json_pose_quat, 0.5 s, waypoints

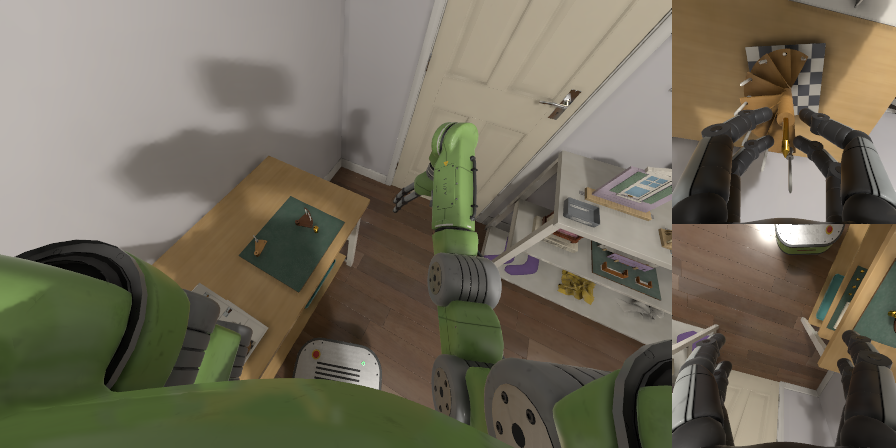R 568 -177 277, 0 0 -100, 0 100 0, 126, tips 18 -74 147, 18 74 147, -18 74 147, -18 -74 147. L 64 674 155, 4 9 -99, -98 19 -2, 29, tips 18 24 146, 18 -21 147, -18 -19 147, -18 19 146. Base. Camera 101 14 863, 53 9 -85, 17 -99 0
{"right": {"position": [0.568, -0.177, 0.277], "rotation": [0.001, 0.000, -1.000, 0.000], "gripper": 0.126, "thumb": [0.018, -0.074, 0.147], "index": [0.018, 0.074, 0.147], "middle": [-0.018, 0.074, 0.147], "ring": [-0.018, -0.074, 0.147]}, "left": {"position": [0.064, 0.674, 0.155], "rotation": [0.044, -0.638, 0.769, 0.024], "gripper": 0.029, "thumb": [0.018, 0.024, 0.146], "index": [0.018, -0.021, 0.147], "middle": [-0.018, -0.019, 0.147], "ring": [-0.018, 0.019, 0.146]}, "base": [0.000, 0.000, 0.000]}

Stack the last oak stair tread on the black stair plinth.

{"left": {"position": [0.065, 0.674, 0.186], "gripper": 0.027, "thumb": [0.018, 0.023, 0.146], "middle": [-0.018, -0.021, 0.147], "ring": [-0.018, 0.021, 0.147]}}
